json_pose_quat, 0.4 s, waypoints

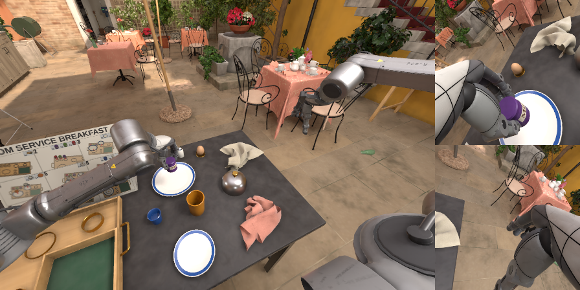R 559 -540 1084, 1 1 -100, 91 -42 0, 104, tips 9 -10 133, 25 112 135, 7 113 135, -11 113 131. L 614 -10 989, 1 -1 -100, -81 59 -1, 34, tips 14 -23 134, 26 -74 135, 7 -74 135, -11 -46 60. Base. Head -20 41. Camera 135 -31 1466, 70 -26 -66, -34 -94 0
{"right": {"position": [0.559, -0.540, 1.084], "rotation": [0.001, -0.843, -0.538, -0.004], "gripper": 0.104, "thumb": [0.009, -0.010, 0.133], "index": [0.025, 0.112, 0.135], "middle": [0.007, 0.113, 0.135], "ring": [-0.011, 0.113, 0.131]}, "left": {"position": [0.614, -0.010, 0.989], "rotation": [0.002, -0.454, 0.891, -0.004], "gripper": 0.034, "thumb": [0.014, -0.023, 0.134], "index": [0.026, -0.074, 0.135], "middle": [0.007, -0.074, 0.135], "ring": [-0.011, -0.046, 0.060]}, "base": [0.000, 0.000, 0.000], "head": [-0.349, 0.720]}

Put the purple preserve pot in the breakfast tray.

{"left": {"position": [0.600, 0.085, 0.990], "rotation": [-0.002, -0.513, 0.858, -0.002], "gripper": 0.021, "thumb": [0.015, -0.044, 0.129], "index": [0.024, -0.066, 0.133], "middle": [0.007, -0.063, 0.132]}, "head": [-0.347, 0.720]}
